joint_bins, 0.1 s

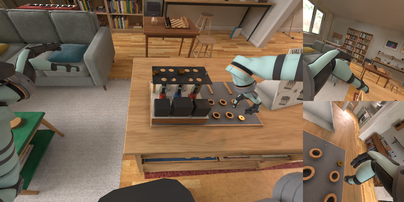R joints 110 92 -121 112 -130 118 -54, 369 -467 101, -1 0 -100, -64 -77 1, 35, tips 12 16 104, 18 63 105, 4 63 106. L joints 38 32 -1 144 49 -95 123, 490 149 325, 58 -75 -30, -81 -53 -25, 81, tips 13 10 103, 18 -89 104, 3 -89 105. Torso joints 216. Base. Camera 155 -17 512, 61 -14 -78, -19 -98 3

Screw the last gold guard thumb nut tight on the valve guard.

117 129 129 119 133 116 132 110 128 128 128 128 128 128 128 128 128 128 128 128 128 128 128 128 255 128 128 128 128 128 128 128 128 128 128 128 128 128
